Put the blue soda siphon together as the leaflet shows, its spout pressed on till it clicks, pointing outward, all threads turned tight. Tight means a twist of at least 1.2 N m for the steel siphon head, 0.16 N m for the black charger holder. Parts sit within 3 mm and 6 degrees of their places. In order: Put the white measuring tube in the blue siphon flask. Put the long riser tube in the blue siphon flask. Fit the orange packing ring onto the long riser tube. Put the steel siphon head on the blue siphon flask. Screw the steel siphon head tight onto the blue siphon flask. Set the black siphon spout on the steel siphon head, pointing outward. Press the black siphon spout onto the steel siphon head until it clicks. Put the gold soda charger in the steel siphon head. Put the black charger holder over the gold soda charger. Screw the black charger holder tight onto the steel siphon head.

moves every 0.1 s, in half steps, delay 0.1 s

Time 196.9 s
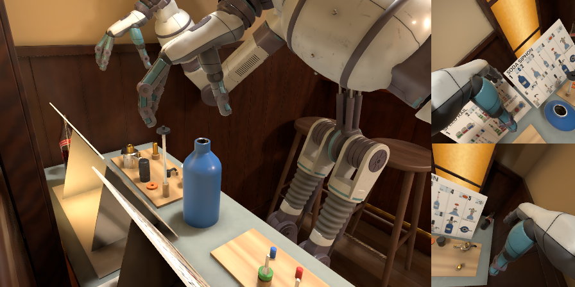C524 R429535496499600499407499463119t521486652i530630654m506630655e503568559 L491536377499600500593501537119t521513652i530370654m506370654e598525319

hold
B500501500
B498504500
B496508500
B495512500
B494515500
B492519500
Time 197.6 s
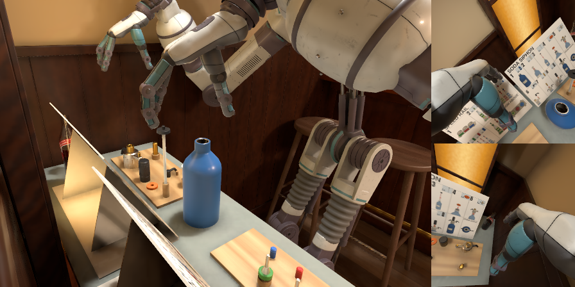C524 R431535494500600499407499463119t521486652i530630654m506630655e505568556 L493536375499600500593501537119t521513652i530370654m506370654e601525316

B490522500
B489525499
B488528499
B487531500
B485533500
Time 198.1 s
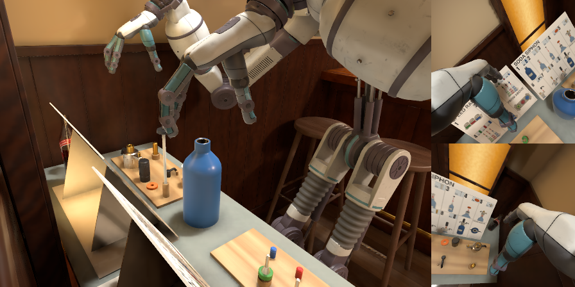C524 R440535486500600499407499463119t521486652i530630654m506630655e515568547 L501536367499600500593501537119t521513652i530370654m506370654e610525307

B485534500
B484536500
B484537500
B484538499
B484538499
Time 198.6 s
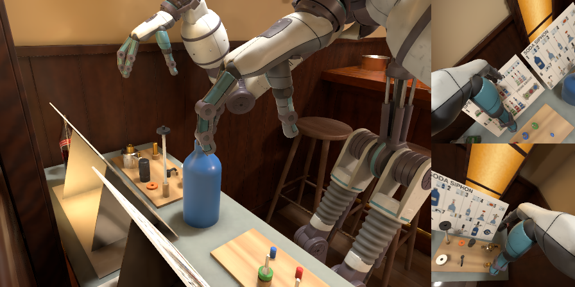C524 R454535471500600499407499463119t521486652i530630654m506630655e530568532 L516536352499600500593501537119t521513652i530370654m506370654e625525292

B483538499
B483538500
B484537500
B484536500
B485534500
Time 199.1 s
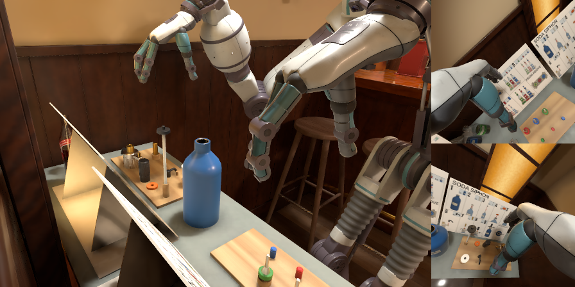C524 R472535454499600499407499463119t521486652i530630654m506630655e546568516 L533536335499600500593501537119t521513652i530370654m506370654e641525276

B486532499
B487530499
B488527500
B490524500
B491521500
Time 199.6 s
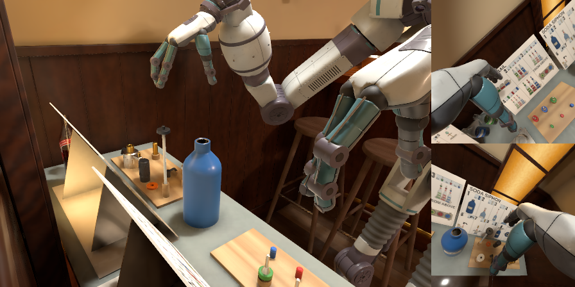C524 R485535441499600499407499464119t521486652i530630654m506630655e560568503 L546536321499600500593501536119t521513652i530370654m506370654e654525263

B492518500
B494515500
B495511500
B497507500
hold
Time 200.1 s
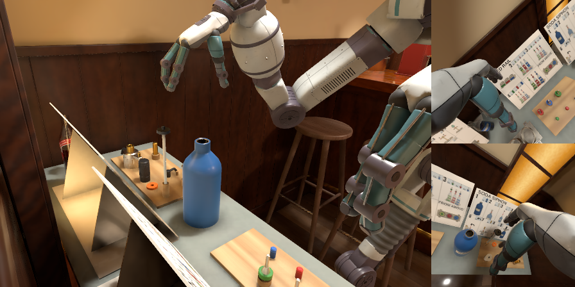C524 R492535434499600499407499464119t521486652i530630654m506630655e567568496 L553536314499600500593501536119t521513652i530370654m506370654e661525255

hold
hold
hold
hold
hold
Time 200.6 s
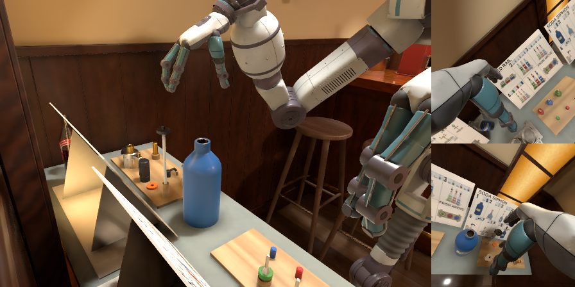C524 R492535433500600499407499464119t521486652i530630654m506630655e567568495 L553536314499600500593501536119t521513652i530370654m506370654e661525255

R498512504t500502501i500498501m500497500e506494527 L495508512506498503500
R491530512t500506501i500494501m500494500e513488559 L485518530512496509500
R483558523t500509501i500491501m500491500e529486587 L474532552523492517500
R478582534t500510501i500490500m500490500e548500579 L465542571532488523500
R475598537t500510500i500490500m500489500 L462550582537486527500
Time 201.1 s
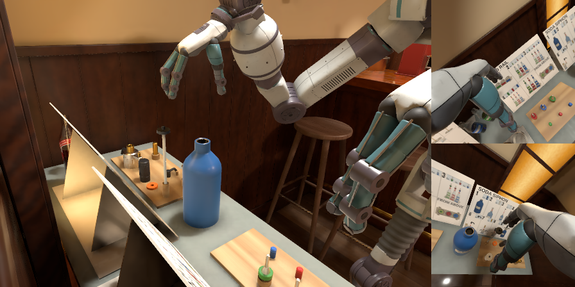C524 R491540434500600500407500464115t522491653i530625655m506626654e570566506 L551538318495600507592502539119t521514652i530370654m506370654e662531257

R476610535t500511500i500490500m500489500 L458556584539486528500
R479616528t500511500i500490500m500489500 L458558584540486530500
R483618523t500511500i500489500m500489500 L457560587540486530500
R491616517501500502500t500511500i500489500m500489500 L457560589540486530500
R496608509t500510500i500489500m500489500 L458560591540484530500e533610601
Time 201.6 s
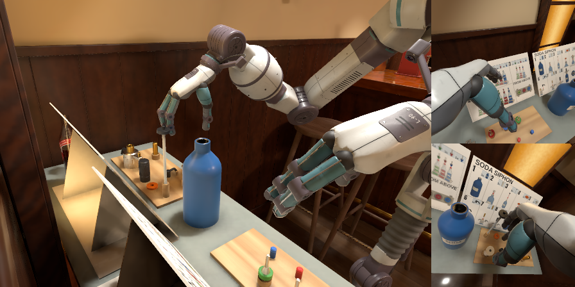C524 R485568443500600500407500464081t522507653i530608655m506609654e586573516 L539552342468587538585508552119t521514652i530370654m506370654e665556272

R499588505t500509500i500495500m500495500 L458560591541484532500e537610617
R499566503t500502500i500495500m500495500 L457560589541484532500e539612637
R501544502t500502500m500496500 L458564591540484530500e542610658
R502522499t500498500i500499500m500499500 L456562592539484531500e541600677
Rt500509499i500494499m500498499 L456560592538484529500
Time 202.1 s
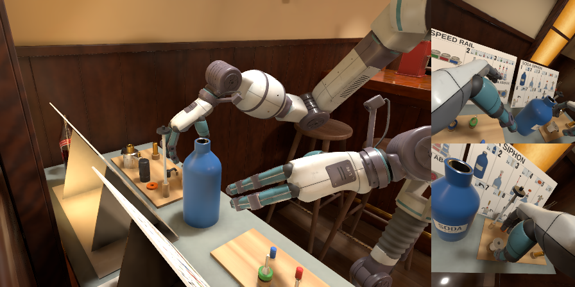C524 R484592445500600500407500464057t522519653i530596655m506597655e596578517 L526567367442556560575507566119t521514652i530370654m506370654e673585305

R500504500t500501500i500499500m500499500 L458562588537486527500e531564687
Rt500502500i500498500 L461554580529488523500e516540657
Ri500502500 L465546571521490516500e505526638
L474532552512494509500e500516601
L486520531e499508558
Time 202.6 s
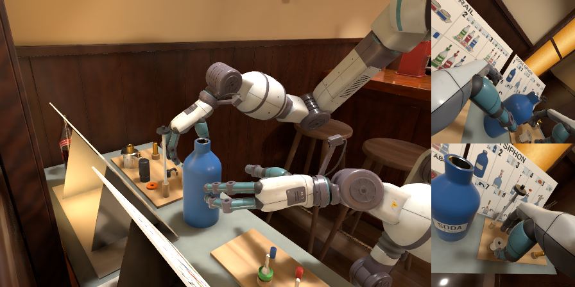C524 R484593445499600500407499464051t521522653i530593655m506594654e597578516 L513581392426519564566502575119t521514652i530370654m506370654e678599347

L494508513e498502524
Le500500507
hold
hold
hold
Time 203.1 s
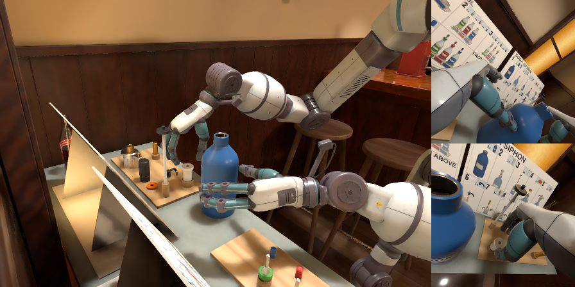C524 R484593445499600500407499464052t521522653i530594654m506594654e597578516 L511584396425517564565501576119t521514652i530370654m506370654e678600355

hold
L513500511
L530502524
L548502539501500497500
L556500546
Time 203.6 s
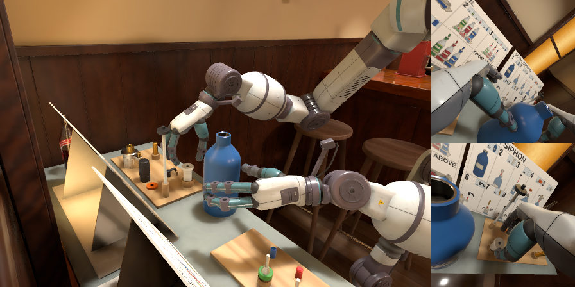C524 R484594445500600500407500464052t521522653i530594654m506594654e597578516 L514585399425517564565501576119t521514652i530370654m506370654e681600357

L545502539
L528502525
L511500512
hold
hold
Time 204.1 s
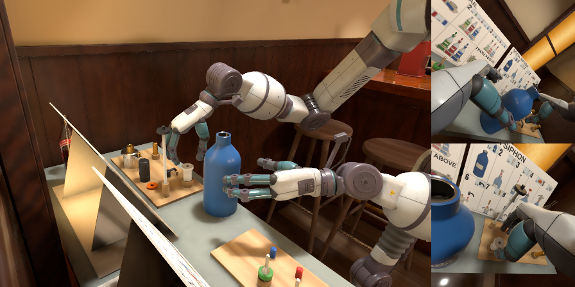C524 R484593445499600500407499464052t521522653i530594654m506594654e597578516 L525585407425518564565500576119t521514652i530370654m506370654e691600367

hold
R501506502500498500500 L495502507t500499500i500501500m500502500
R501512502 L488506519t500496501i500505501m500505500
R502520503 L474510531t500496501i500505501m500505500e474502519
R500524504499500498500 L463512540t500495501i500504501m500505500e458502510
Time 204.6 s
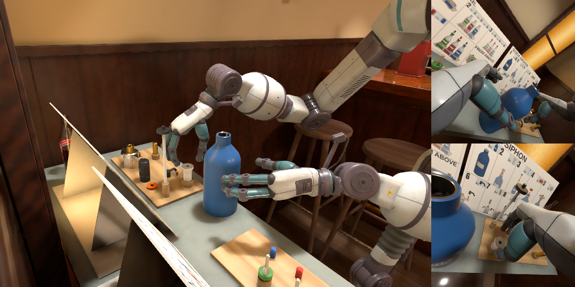C524 R484595445500600500407500463052t521522653i530594654m506594654e597578517 L523585409425518564565500576119t522512652i530373654m506372654e690600368

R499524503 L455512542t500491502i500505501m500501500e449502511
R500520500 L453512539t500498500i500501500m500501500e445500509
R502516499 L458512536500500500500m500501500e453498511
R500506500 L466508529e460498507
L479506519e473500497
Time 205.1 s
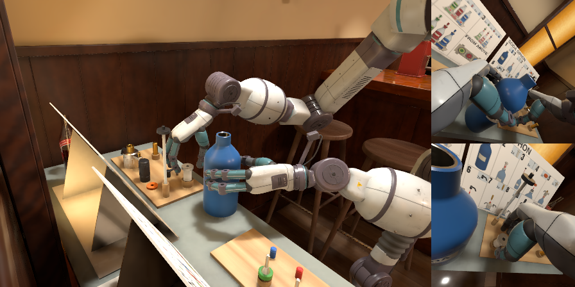C524 R484600446500600500407500463052t521522653i530594654m506594654e599579517 L512589420425517564565500576109t522506653i530377655m506376654e677600372

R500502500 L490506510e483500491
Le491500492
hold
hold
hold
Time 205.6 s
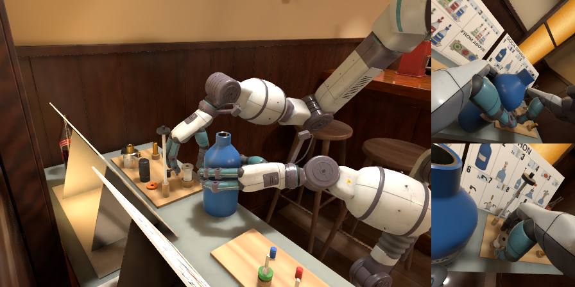C524 R484601446500600500407500463052t521522653i530594654m506594654e599579516 L509590422425517564565500576110t522507653i530377655m506377654e673600371

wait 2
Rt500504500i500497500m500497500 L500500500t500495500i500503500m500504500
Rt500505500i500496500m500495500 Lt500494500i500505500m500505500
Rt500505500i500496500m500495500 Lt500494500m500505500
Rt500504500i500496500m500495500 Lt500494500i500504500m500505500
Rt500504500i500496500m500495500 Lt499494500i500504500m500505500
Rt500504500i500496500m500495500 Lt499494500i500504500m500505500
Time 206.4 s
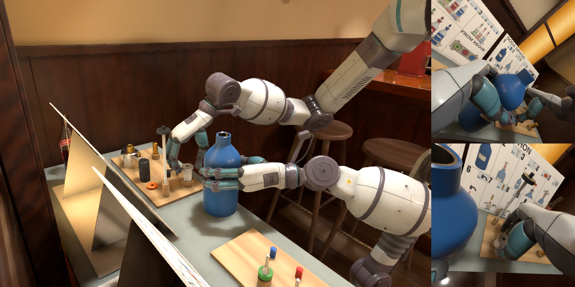C524 R484601446500600500407500463042t522527653i530589654m506589654e599579517 L509590422425518564565500576097t522500653i530382655m506382654e673600371

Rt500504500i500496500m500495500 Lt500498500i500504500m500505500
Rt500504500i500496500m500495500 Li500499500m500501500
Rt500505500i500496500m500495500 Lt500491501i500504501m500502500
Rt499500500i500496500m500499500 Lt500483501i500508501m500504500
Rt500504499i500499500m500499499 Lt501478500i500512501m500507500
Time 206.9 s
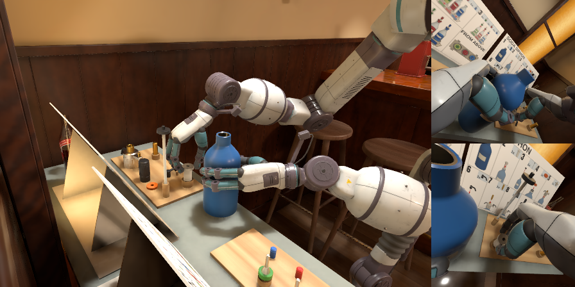C524 R484601446500600500407500463031t522532654i530584654m506582655e599579517 L509590422425518564565500576092t522497653i530385655m506385654e673600371

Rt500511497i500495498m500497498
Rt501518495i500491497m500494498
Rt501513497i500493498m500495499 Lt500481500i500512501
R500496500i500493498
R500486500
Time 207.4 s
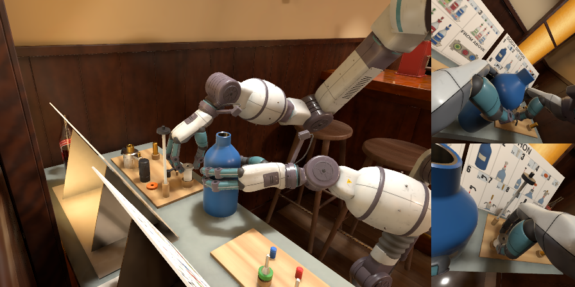C524 R484601446500600500407500463028t522534653i530583654m506582654e599579517 L509590423425518564565500576089t522495653i530386655m506385654e673600371

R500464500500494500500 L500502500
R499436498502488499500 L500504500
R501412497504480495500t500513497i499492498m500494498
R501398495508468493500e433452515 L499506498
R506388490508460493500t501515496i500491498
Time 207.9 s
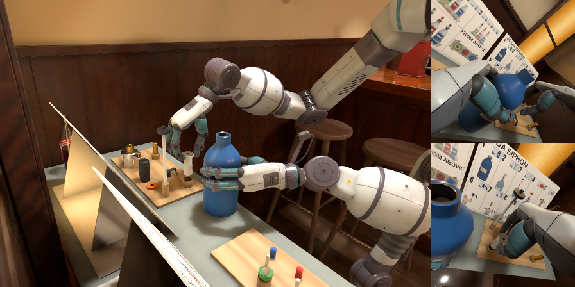C524 R484590445500600501410501457028t522534653i530583654m506581655e593574519 L509590423425517564565500576089t522495653i530386655m506385654e673600371

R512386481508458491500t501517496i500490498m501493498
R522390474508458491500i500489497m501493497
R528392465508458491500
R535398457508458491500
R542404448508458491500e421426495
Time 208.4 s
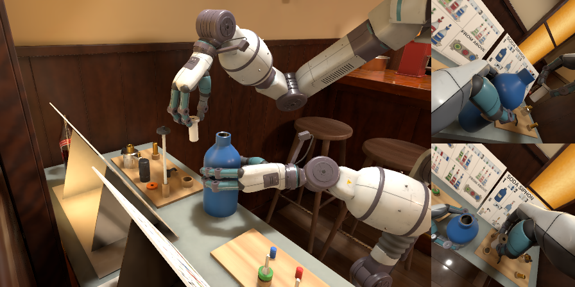C524 R490558440504599511435511425028t522534653i530582654m506581654e572559521 L509590422425517564565500576089t523495653i531386655m506385654e673600372

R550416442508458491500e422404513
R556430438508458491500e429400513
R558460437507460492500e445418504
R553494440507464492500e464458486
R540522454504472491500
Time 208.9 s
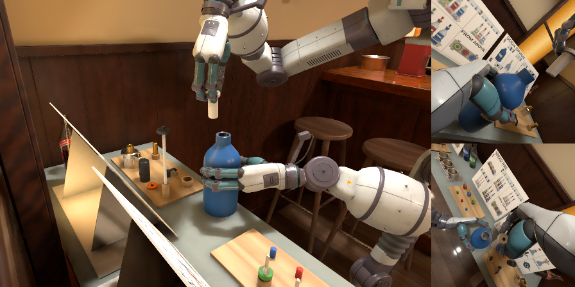C524 R504538425503597522469522408028t522534653i530582654m506581654e554537521 L509590422425517564565500576089t523495653i531386655m506385654e673600372

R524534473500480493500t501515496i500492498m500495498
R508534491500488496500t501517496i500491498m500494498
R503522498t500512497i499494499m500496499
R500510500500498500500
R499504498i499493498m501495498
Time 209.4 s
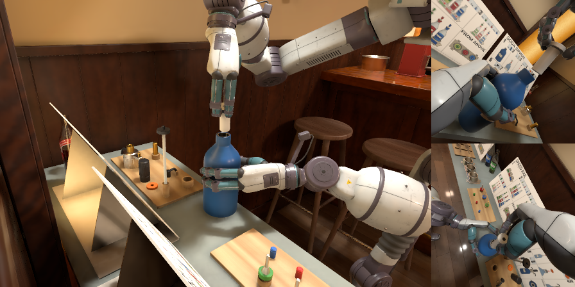C524 R510545418504597526486526404028t522534653i530582654m505581654e552538518 L509590422425517564565500576089t523495653i531386655m506385654e673600371

hold
hold
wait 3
R498500501 Lt498481500
hold
hold
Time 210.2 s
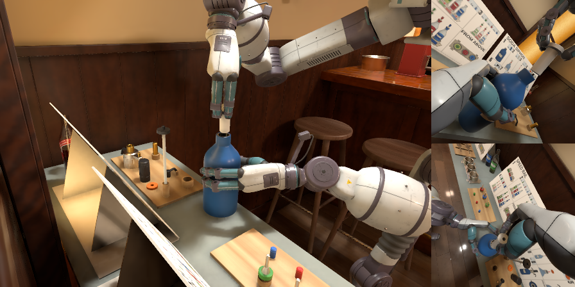C524 R510545418503597526486526404028t522533653i529582654m506581654e552538518 L509590422425517564565500576089t523495653i531386655m506385654e673600371

hold
R496504498
R497508495500502500500
R498512497
R498514497
R497512499498500501500
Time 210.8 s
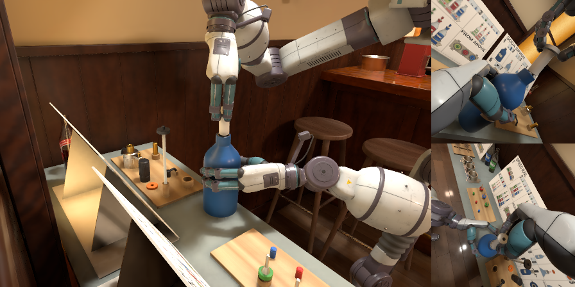C524 R509547417504597526485526405028t522533653i529582654m506581654e553538518 L509590422425517564565500576089t522495654i531386655m506385654e673600371

R499510498
hold
R499502498496500500500
R500500504485500502500
R502500515477500504500
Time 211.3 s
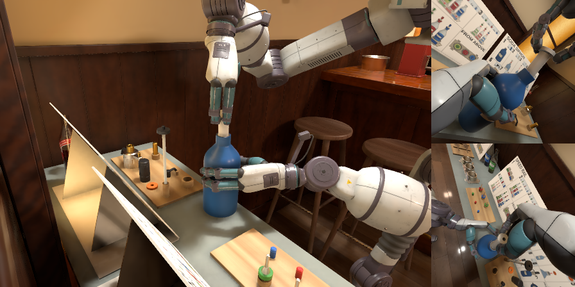C524 R509549417503597524485524404028t522533653i529582654m506581654e554540519 L509590422425517564565500576089t522495654i530386655m506385654e673600371

R503500521474500503500t500513497i500492498
R503502521474500503500t501515496i500491498m500494498
R502506515479500503500t500513497i500492498m500495498
R500506512485500502500
Rt500512497i500493498
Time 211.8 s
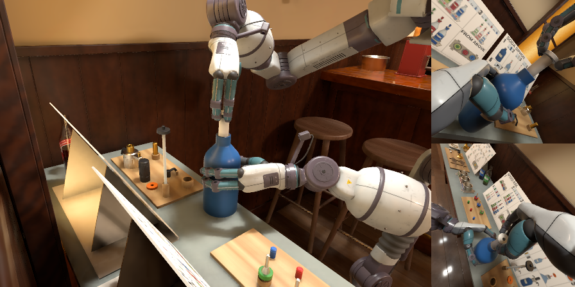C524 R510549421500600501485501401028t522534653i530582654m506581654e565543530 L509590422425517564565500576089t522495654i530386655m506385654e673600371

hold
hold
R500500500
R500502500
R500510500 Lt497481500m500507500
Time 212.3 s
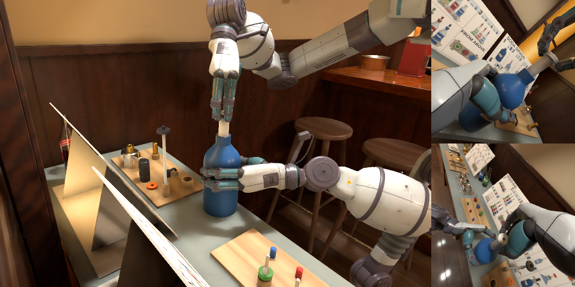C524 R510549421500600500485500401028t522533653i530582654m506581654e567543532 L509590422425517564565500576089t522495653i530386655m506385654e673600371

R500520500
R500530500
R498538501
R498540501
R500538500
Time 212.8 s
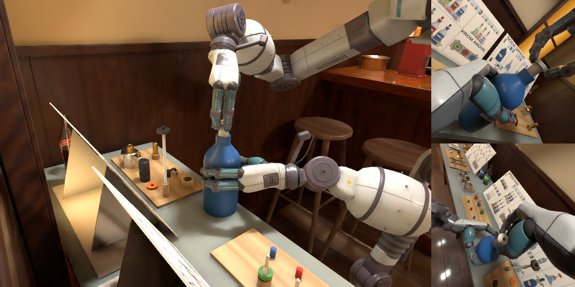C524 R510557421500600500485500401028t522533653i530582654m506581654e569545533 L509590422425517564565500576089t522495654i530386655m507385654e673600371

R500526500
R500516500
hold
hold
hold
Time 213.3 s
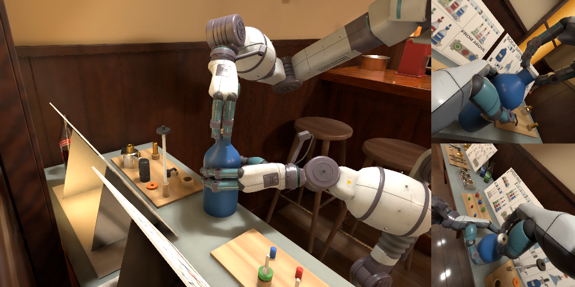C524 R510562421500600500485500401028t522533653i530582654m506581654e571547533 L509590422425517564565500576089t522495653i530386655m507385654e673600371

Rt500506499i500497499m500498499 Lt498470498i499518500m500511500
Rt499500500i500499500m500499500 L498506501t499463496i499523499m500513499
R500498500t500499500i500501500m500501500 L498508501t499462496i499524499m500514499
L500510500t499462496
R497498499t501500500i500501500m500501500
R497496499t500499500i500501500m500501500 L500510500
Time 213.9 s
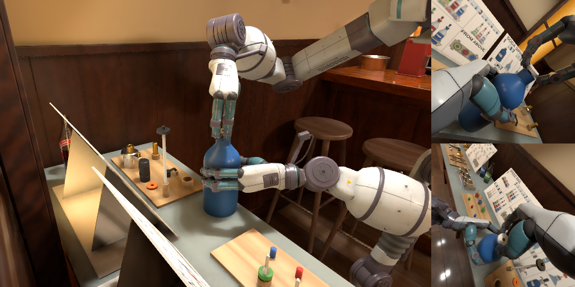C524 R510561421500600500485500401031t522531653i530584654m505582654e571547533 L509590422425517564565500576088t522494653i531387655m507386654e673600372

R496490500t500495500i500505500m500506500
R489484502t500491500i500509500m500510500
R467474507t500492500
R440466512t500496500
R409474515
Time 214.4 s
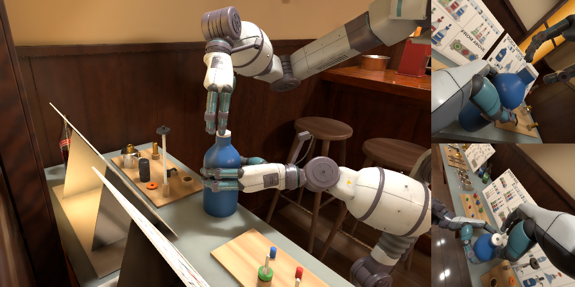C524 R505556422500600500485500401049t522523653i530592654m505592654e569545532 L509590422425517564565500576088t523494654i531386655m507386654e673600372

R389488520
R386496522503500501500
R392500521
R414508515
R438512513
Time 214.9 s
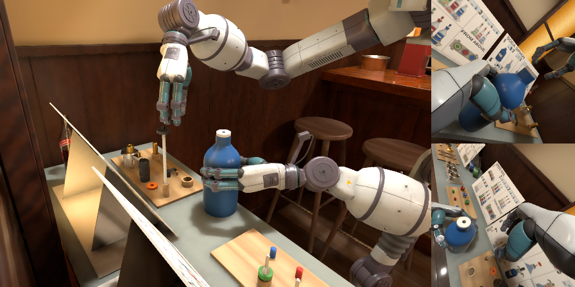C524 R477554427501600500485500401050t522523653i530593654m505593654e557541522 L509590422425517564565500576088t523494654i531386655m507386654e673600372

R465512507
R483512503
hold
R498502501
hold
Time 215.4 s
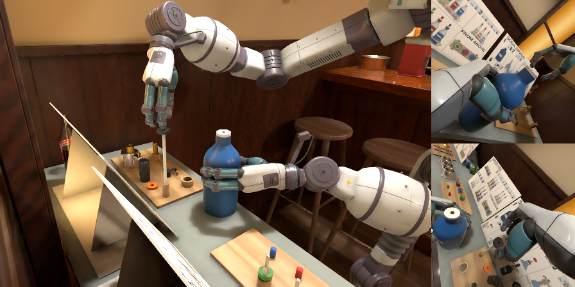C524 R470556429500600501485501401050t522523653i530593654m505593654e554540518 L509590422425517564565500576088t523494654i531386655m507386654e673600372

hold
R500508500
R500514500500498500500
R497522499
R497528499
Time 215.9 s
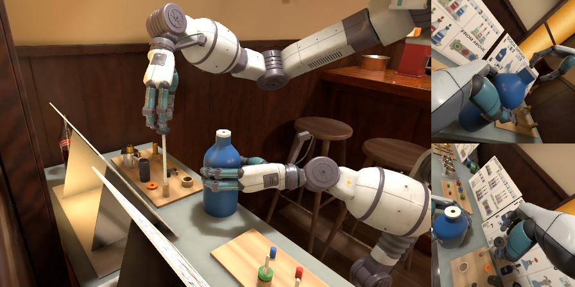C524 R470558429499600501486500401050t522523653i530593654m505593654e554541518 L509590422425517564565500576088t523494654i531386655m507386654e673600372

R500528500
R500524500
R497516499
R497510499
hold
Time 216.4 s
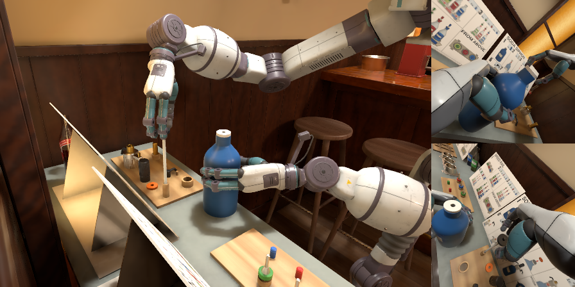C524 R470564429499600501486501401050t522523653i530593654m505593654e556543518 L509590422425517564565500576088t523494654i531386655m507386654e673600372

R500502500
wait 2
Rt500503500i500499500m500498500
Rt500507500i500496500m500495500
hold
Ri500496500m500495500
Rt500504500i500496500m500495500
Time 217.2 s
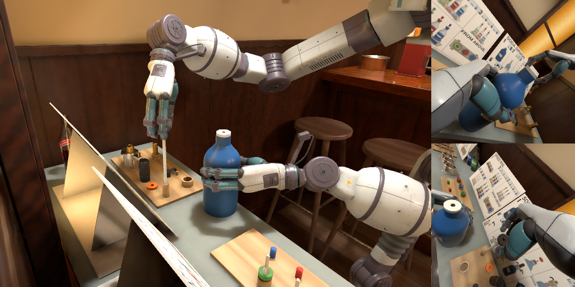C524 R470564429499600501486501401041t522528653i530590654m505589654e556543518 L509590422425517564565500576088t523494654i531386655m507386654e673600372

Rm500495500
Rt500504500i500497500m500495500
Rt500504500i500497500m500495500
Rt499504500i500497500m500495500
Rt499499500i500497501m501500500
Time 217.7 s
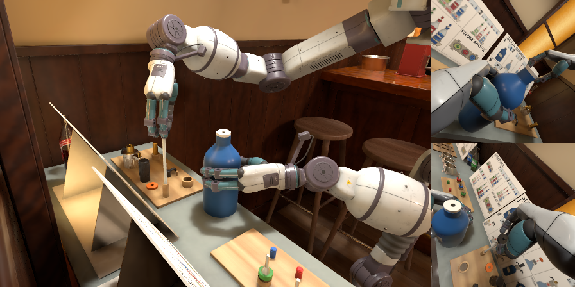C524 R470564429499600501486501401031t522533653i530585654m505582655e556543518 L509590422425517564565500576088t523494654i531386655m507386654e673600372

Ri500497501m500501500 Lt497463496i498525500m500514499
Ri500496500
Rt500502500i500498500m500499500
Rt501509498i500496499m500497499
Rt501513497i500494498m500496498
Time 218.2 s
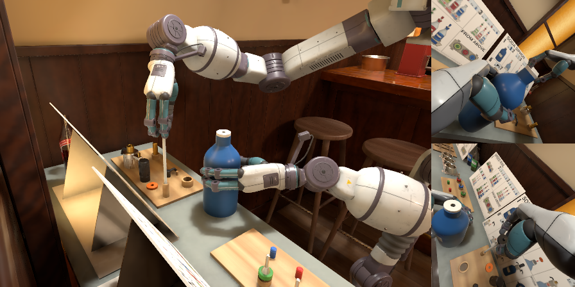C524 R470564429499600501486501401030t521531654i530582655m506582655e556543518 L509590422425517564565500576088t523494654i531386655m507386654e673600372

Rt501510498m500497499
Rt501511498i499493498m500496499
R498490501t501512497i499492498
R498476501
R499448498t501513497i500491498m501495499
